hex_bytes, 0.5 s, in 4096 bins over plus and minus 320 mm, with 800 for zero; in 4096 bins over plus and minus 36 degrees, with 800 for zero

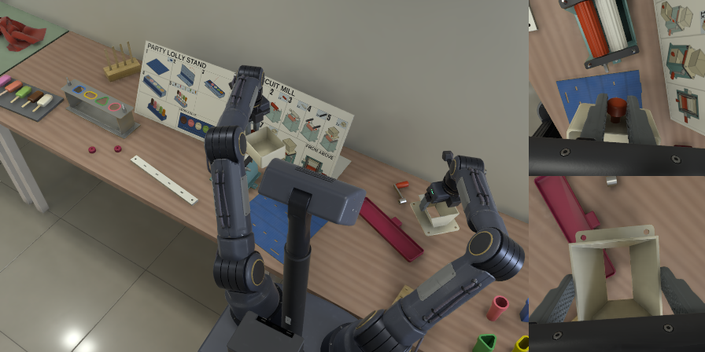R 509 1245 981, -5 97 25, 98 0 20, 89. L -52 1197 1248, 0 100 0, 82 0 57, 20. Base. Camera 1468, -1 75 66, 100 1 0

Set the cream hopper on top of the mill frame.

8097F37FE7FA7FD7FF39780D7F7805800800800FFF77A99BAF2
